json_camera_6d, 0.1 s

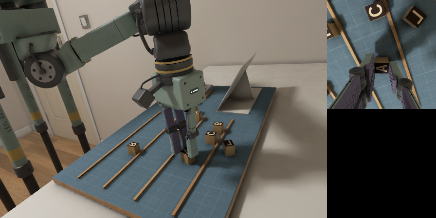R 45 71 429, 17 91 39, 59 22 -77, 21. Base. Camera 295, -16 -91 -39
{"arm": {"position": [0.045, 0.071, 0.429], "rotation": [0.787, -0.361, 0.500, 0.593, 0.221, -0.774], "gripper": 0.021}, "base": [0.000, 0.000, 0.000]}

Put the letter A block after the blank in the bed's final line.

{"arm": {"position": [0.043, 0.063, 0.426], "rotation": [0.787, -0.362, 0.499, 0.593, 0.220, -0.775], "gripper": 0.013}, "base": [0.000, 0.000, 0.000]}
